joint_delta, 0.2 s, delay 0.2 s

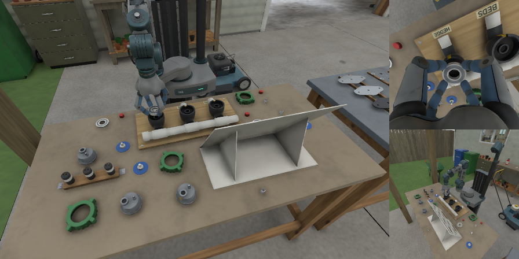R joints 59 -53 -15 137 0 58 -29, 371 -168 115, 0 0 -100, 92 39 0, 52, tips 0 -36 157, 36 0 157, 0 36 157, -35 0 156. Torso joints 585. Base. Camera 1035 -173 647, -67 18 -72, 27 96 -1

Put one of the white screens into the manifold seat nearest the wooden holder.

R523469536514500449508485t500506498i489500497m500489497r509500497 T499 B500500500
